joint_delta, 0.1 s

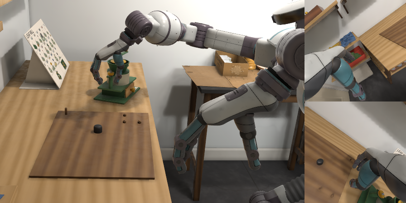R joints 123 54 -75 106 63 -79 49, 814 -245 161, 0 -3 -100, 100 3 0, 42, tips 21 27 153, 34 89 154, 9 89 155. L joints 37 75 43 112 81 -100 12, 546 602 290, 0 0 -100, -100 0 0, 119, tips 21 13 152, 30 -130 154, 6 -130 154. Torso joints 284. Base. Camera 714 1248 665, -5 -93 -37, -100 4 5

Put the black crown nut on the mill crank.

R486452490496472502537501t500500500i500500500m500500500 L499498500501499500499500 T501 B500500500
